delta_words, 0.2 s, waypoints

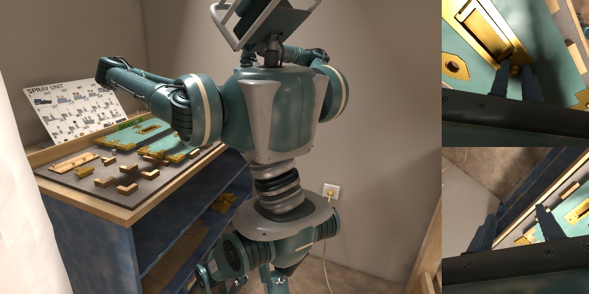R 109 233 1080, 1 100 0, -89 0 -45, 60. L -156 400 1043, -1 100 0, 22 0 -98, 19. Base. Camera 461, 0 39 92, 100 1 0

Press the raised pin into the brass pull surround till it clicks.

R right 0 L right 1 up 13 away 1 tipaway 0 close 2 B500500500
